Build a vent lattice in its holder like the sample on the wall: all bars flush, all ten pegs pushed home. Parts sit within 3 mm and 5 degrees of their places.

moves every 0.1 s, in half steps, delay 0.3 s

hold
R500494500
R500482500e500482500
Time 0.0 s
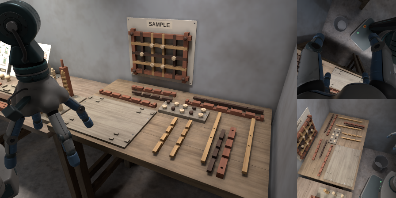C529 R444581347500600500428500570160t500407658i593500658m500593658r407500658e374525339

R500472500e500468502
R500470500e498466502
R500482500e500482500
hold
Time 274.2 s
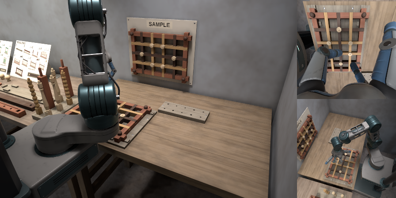C529 R443606488500600501596500529040t500471657i624500638m500529657r376500638e456521419

hold
hold
hold
hold
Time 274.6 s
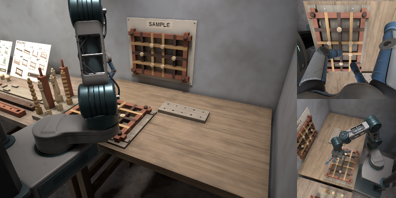C529 R443606488500600500596500529040t500471657i624500638m500529657r376500638e456521420

hold
hold
hold
hold
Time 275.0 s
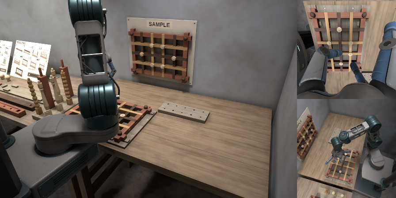C529 R443606488500600500596500529040t500471657i624500638m500529657r376500638e456521420

hold
hold
hold
hold
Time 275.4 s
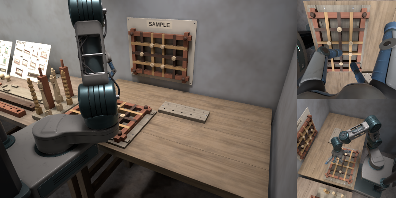C529 R443606488500600500596500529040t500471657i624500638m500529657r376500638e456521420

done
